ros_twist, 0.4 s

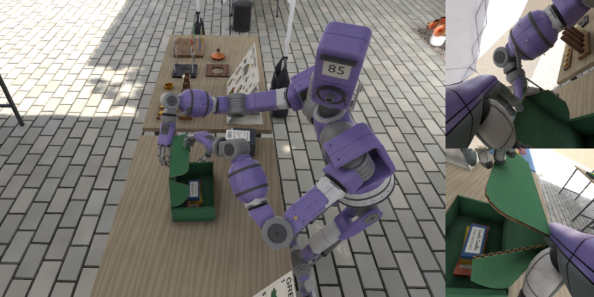R 613 -190 144, -17 1 -99, 46 88 -7, 96, tips 15 -12 123, 21 106 124, 4 106 125, -12 106 122. L 529 -74 251, 51 -21 -84, -37 82 -43, 56, tips 15 -11 125, 21 -81 126, 4 -83 126, -13 -83 122. Base. Camera 574 856 1108, -12 -73 -67, -99 14 1

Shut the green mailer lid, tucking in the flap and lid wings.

right_twist: {linear: {x: -0.013, y: 0.002, z: 0.000}, angular: {x: 0.01, y: -0.03, z: 0.00}}
right_gripper: {position: 0.095}
right_thumb: {thumb_x: 0.000, thumb_y: 0.000, thumb_z: 0.000}
right_index: {index_x: 0.000, index_y: 0.000, index_z: 0.000}
right_middle: {middle_x: 0.000, middle_y: 0.000, middle_z: 0.000}
right_ring: {ring_x: 0.000, ring_y: 0.000, ring_z: 0.000}
left_twist: {linear: {x: -0.015, y: 0.001, z: -0.063}, angular: {x: -0.05, y: -0.61, z: 0.00}}
left_gripper: {position: 0.058}
left_thumb: {thumb_x: 0.000, thumb_y: 0.000, thumb_z: 0.000}
left_index: {index_x: 0.000, index_y: -0.002, index_z: 0.000}
left_middle: {middle_x: 0.000, middle_y: 0.000, middle_z: 0.000}
left_ring: {ring_x: 0.000, ring_y: 0.000, ring_z: 0.000}
cmd_vel: {linear: {x: 0.000, y: 0.000}, angular: {z: 0.000}}
